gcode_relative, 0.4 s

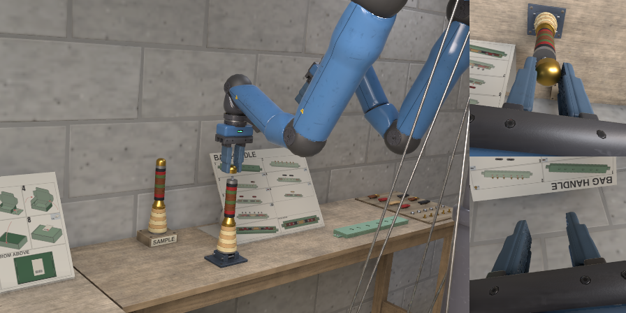R 557 -219 461, 59 0 -81, 0 100 0, 43. L 554 90 275, 0 1 -100, 18 98 1, 29. Base. Camera -514 1198 622, 68 -71 -20, -71 -70 8

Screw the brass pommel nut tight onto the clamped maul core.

T1 G91 G1 X0.0 Y-0.5 Z-0.4
T2 G91 G1 X-1.1 Y-3.9 Z-1.6 A-0.1 B0.1 C0.2 S23.6
